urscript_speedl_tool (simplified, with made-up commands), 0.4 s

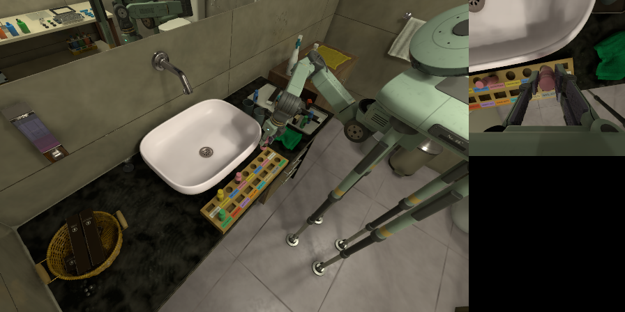R 191 701 652, -13 98 17, 78 0 63, 27. Base. Camera 864, 6 78 62, 100 -7 0

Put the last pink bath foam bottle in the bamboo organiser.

speedl(in_tool([-0.046, -0.015, 0.134, 0.00, 0.00, 0.00]), a=5)
rq_move(207)
set_base([0.000, 0.000, 0.000])
